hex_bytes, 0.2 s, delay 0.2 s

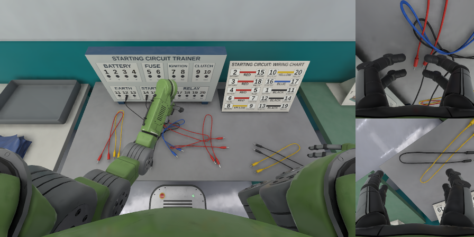R 643 619 153, 3 100 6, -87 0 49, 126, tips 18 -74 147, 18 74 147, -18 74 147, -18 -74 147. L -65 730 430, -6 100 2, -35 0 -94, 33, tips 18 25 130, 18 -25 130, -18 -25 130, -18 24 131. Base. Head 0 60. Camera 1597, 0 87 50, 100 0 0

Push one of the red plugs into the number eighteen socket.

80080080080080080000080080080080080080080080080080080080081482C8C97207EC8E8D088007E680080081A80080081A8008007E6800800800800800800
